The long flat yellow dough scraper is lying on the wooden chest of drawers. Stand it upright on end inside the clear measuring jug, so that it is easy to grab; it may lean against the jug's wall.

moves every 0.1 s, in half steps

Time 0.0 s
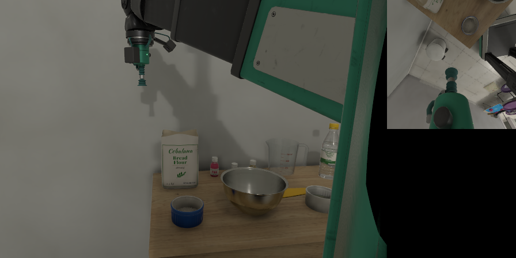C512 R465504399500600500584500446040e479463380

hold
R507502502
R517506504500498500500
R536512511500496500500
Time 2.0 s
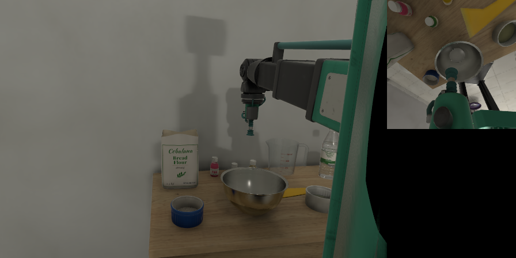C512 R544543425500600499598500482040e546496400

R582564528502484499500
R577566526502484499500
R576570524500482500500
R572574523500482500500
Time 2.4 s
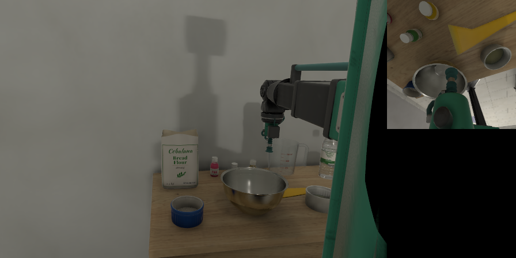C512 R561558430500600500600500495040e561508405

R565578521502482499500
R561582519502480499500
R555584518500480500500
R546578516500486500500
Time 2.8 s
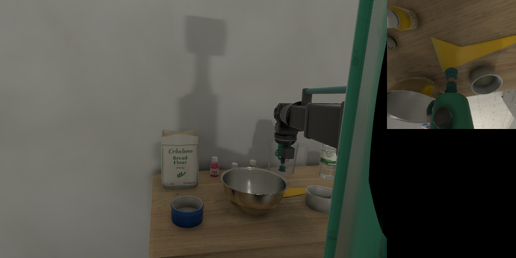C512 R573574434500600500600500508040e572524409

R533566511500494500500
R522548507
R514530504
R507516502
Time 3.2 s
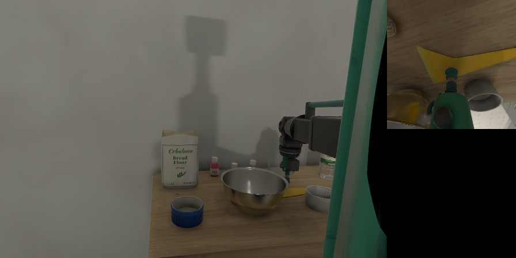C512 R578585436500600500599500511040e577533411

hold
hold
R500500500500500500460
R499502498
R499508498499500498500
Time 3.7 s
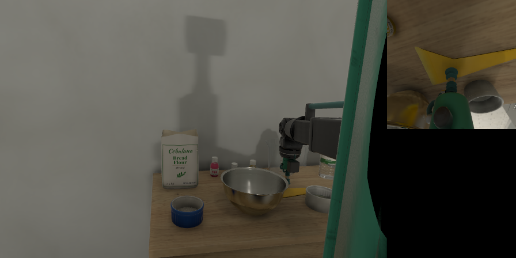C512 R578586436500600500599500511040e577534411

R499510498
R498510501
R497510500
R499512498
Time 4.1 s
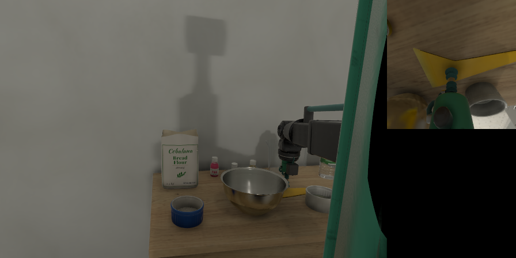C512 R578589435500600499599500511000e576536411

R499512498
R500510500
R500510500
R500512500
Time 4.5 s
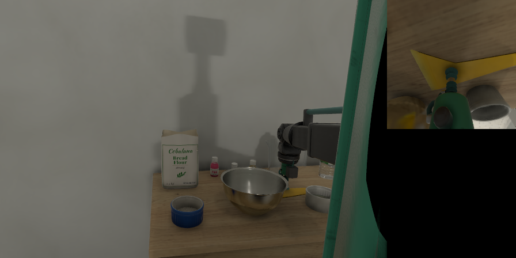C512 R578591435500600500599500511000e576538411

R500512500
R500512500
R500512500
R500500500
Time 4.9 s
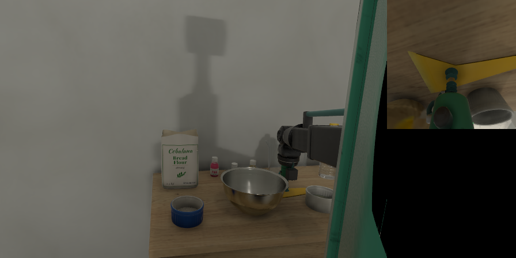C512 R578592435500600500599500511000e576540411

hold
hold
hold
hold
hold
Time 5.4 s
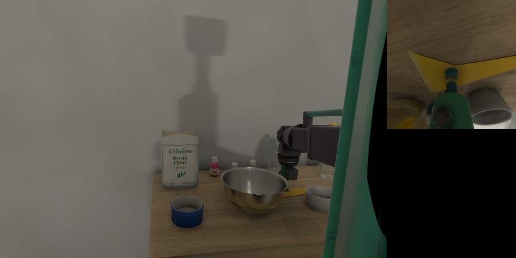C512 R577592435500600500599500511000e576540411

R503488503
R505474506501500502500
R508454512504502505500
R510436518506506510500
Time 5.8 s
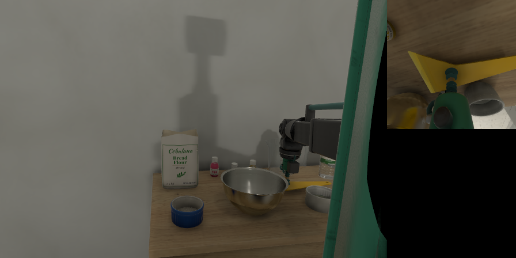C512 R579585437498600501600502509000e577535412

R510422518511512519500
R510420515515516524500
R508428512518518527500
R505438512519518528500
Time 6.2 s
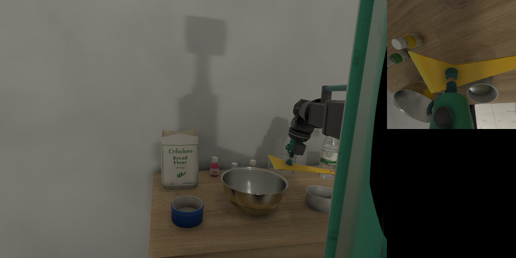C512 R581569441481597514598519499000e586522410

R506438510518518530500
R505434509518518530500
R503432510519518528500
R503432510518516527500
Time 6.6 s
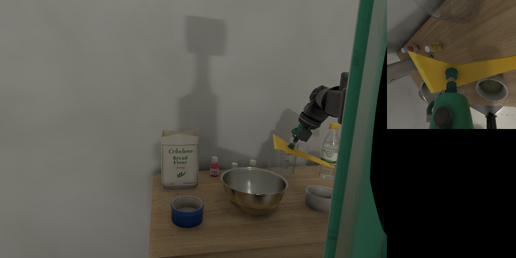C512 R582554443464588530591541490000e594513404

R505432512516518528500
R506432513516518528500
R505430515519518528500
R505432515519518528500
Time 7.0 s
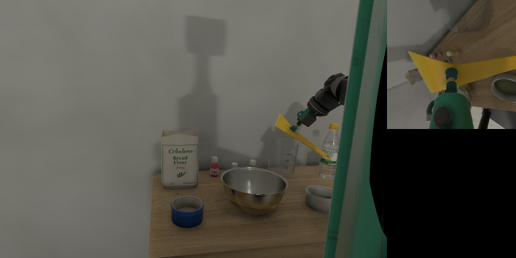C512 R583539446452574547579560485000e600506399

R506434516519518528500
R506436519518518527500
R507436520518518530500
R507442520518518530500
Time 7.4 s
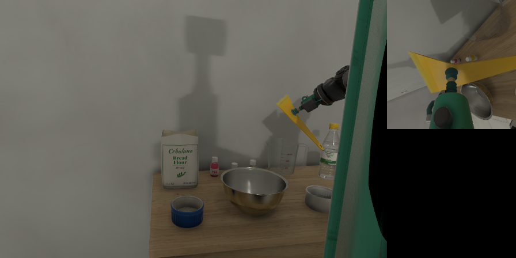C512 R584525450445556563561577484000e604501396

R507448523518518527500
R508452528518518527500
R509460529519518528500
R510464531519518528500
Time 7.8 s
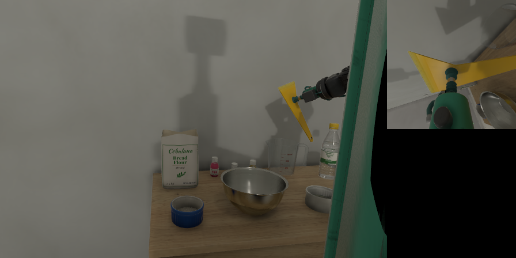C512 R586515456445535576542590489000e605500395

R512470532519518528500
R513478534518518527500
R513486536518518530500
R513492536519518528500
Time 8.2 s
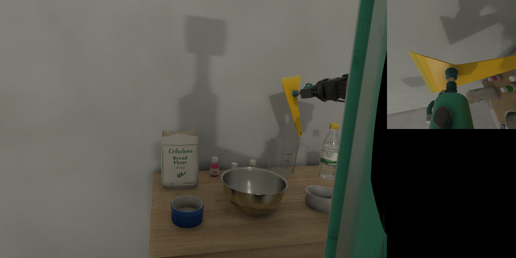C512 R588511462450516585523597496000e606505397

R513500536518518527500
R513506536516516525500
R510510531514514522500
R509512526511512519500
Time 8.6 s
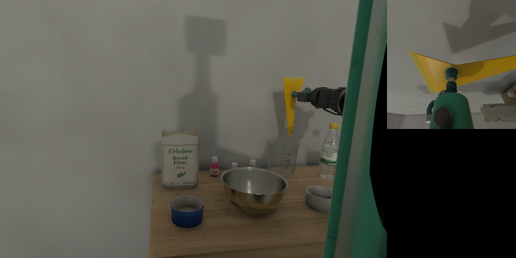C512 R591512470461495592503600507000e604514401

R507510518508508512500
R503506510505506506500
R501502504
hold
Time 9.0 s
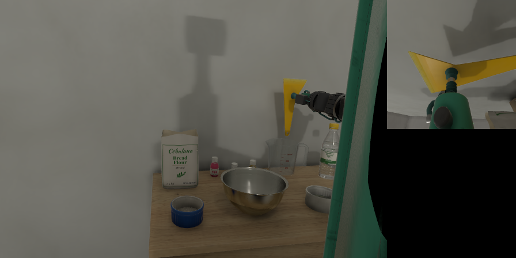C512 R592513472465490593499599510000e603518403

hold
R502508499
R502518499501500502500
R503536497
R505554493
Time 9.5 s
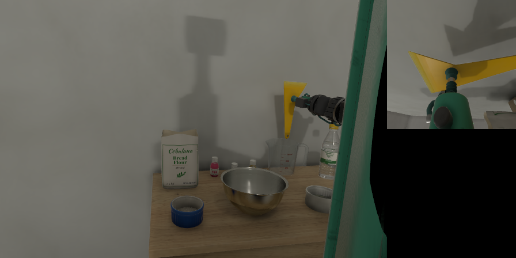C512 R592518472465489593498599511000e603521403

R506568492498500501500
R509576492
R509576492
R508572491
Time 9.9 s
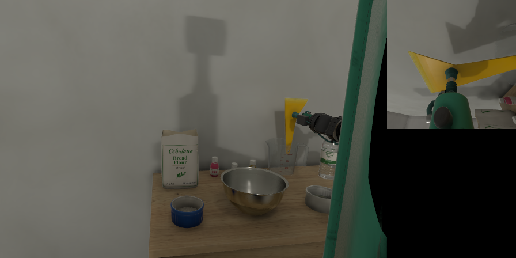C512 R594533470465490593498599510000e605535401

R506566492
R505560493
R505546493
R503536495
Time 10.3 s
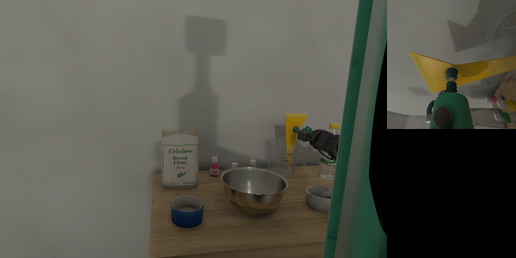C512 R595546469465490593498599510000e606546400

R502524496
R500514497
R500506497
hold
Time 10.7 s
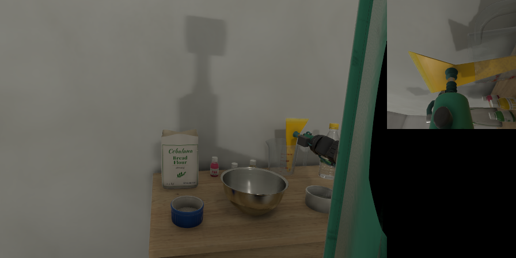C512 R596550468465490593498599510000e606549399

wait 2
R501500502
R504504502
R504506502
R503508500
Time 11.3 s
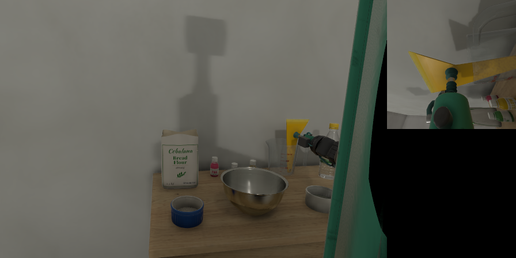C512 R596551468465490593498599510000e607550400

R500508500
R500506500
R500500500
hold
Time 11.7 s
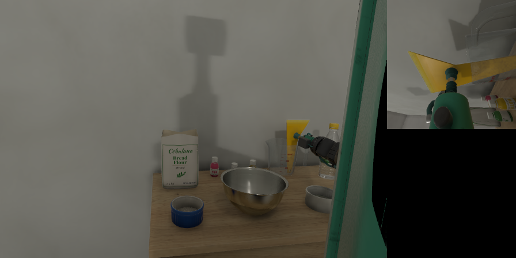C512 R596551468465490593498599510000e607550400

hold
hold
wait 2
R498500501499500498530
hold
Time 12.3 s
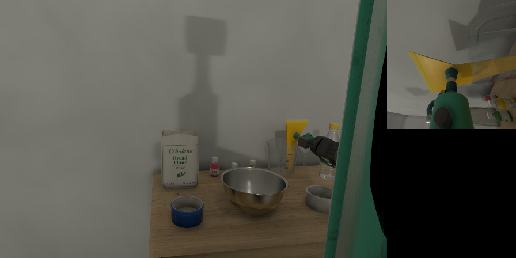C512 R596551468465490593498600510000e607550400

hold
hold
hold
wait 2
R502500499
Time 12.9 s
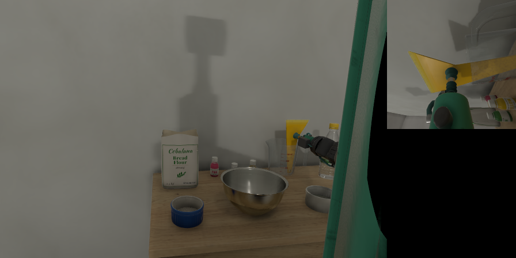C512 R596551468465491593499600509040e607550400

hold
R502500496
R503498492
R508494482
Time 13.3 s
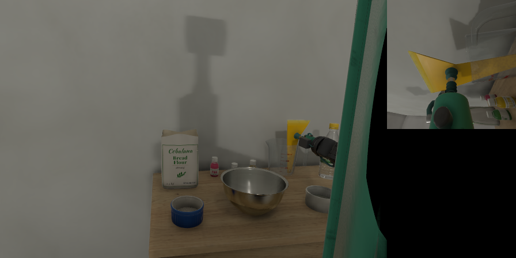C512 R597551467465491593499600509040e607550399

R512488471
R516482454
R521478442
R525474434
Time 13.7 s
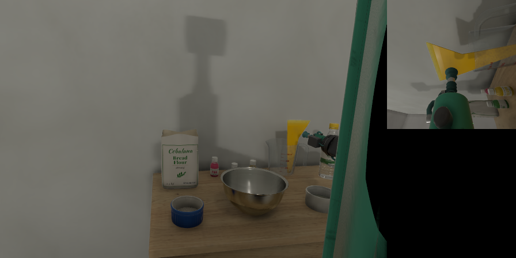C512 R601547456465491593499600509040e610546390

R525470437
R521468445
R517470459
R509478474
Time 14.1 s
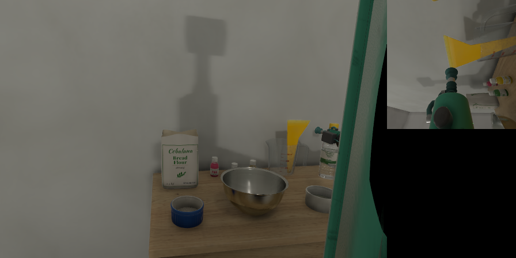C512 R605541445465491593499600509040e613541378

R505486488
hold
R502500499
hold
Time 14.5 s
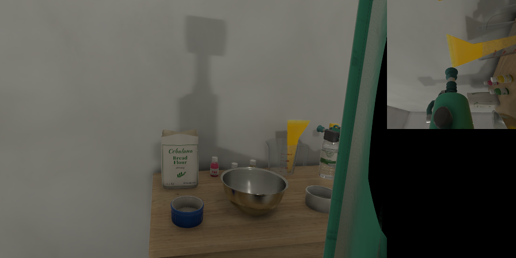C512 R605540444465491593499600509040e614539376

R500500500
hold
hold
hold
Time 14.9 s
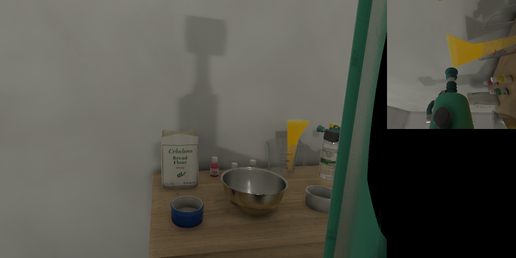C512 R605539444465491593499600509040e614539376

hold
hold
hold
hold
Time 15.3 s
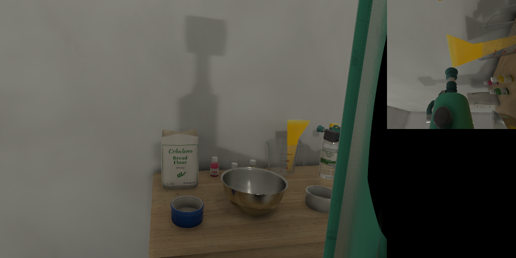C512 R605539444465491593499600509040e614539376

done
